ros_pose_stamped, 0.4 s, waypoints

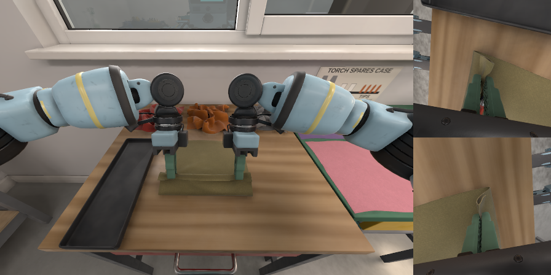R 463 -86 824, -44 1 -90, -90 1 44, 2. L 468 93 824, -44 1 -90, 90 0 -44, 7. Base. Head 0 42. Camera 247 0 1149, 74 0 -67, 0 -100 0
right_pose: {position: {x: 0.4631, y: -0.0856, z: 0.8237}, orientation: {x: 0.685, y: -0.694, z: -0.161, w: 0.154}}
right_gripper: {position: 0.0023}
left_pose: {position: {x: 0.4680, y: 0.0925, z: 0.8235}, orientation: {x: -0.691, y: -0.687, z: 0.156, w: 0.160}}
left_gripper: {position: 0.0069}
base: {forward: 0.0000, left: 0.0000, turn_left: 0.000}
head: {pan: -0.002, tilt: 0.733}

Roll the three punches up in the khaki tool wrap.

right_pose: {position: {x: 0.4714, y: -0.0855, z: 0.8139}, orientation: {x: 0.680, y: -0.689, z: -0.182, w: 0.175}}
right_gripper: {position: 0.0000}
left_pose: {position: {x: 0.4760, y: 0.0934, z: 0.8129}, orientation: {x: -0.686, y: -0.682, z: 0.174, w: 0.184}}
left_gripper: {position: 0.0058}
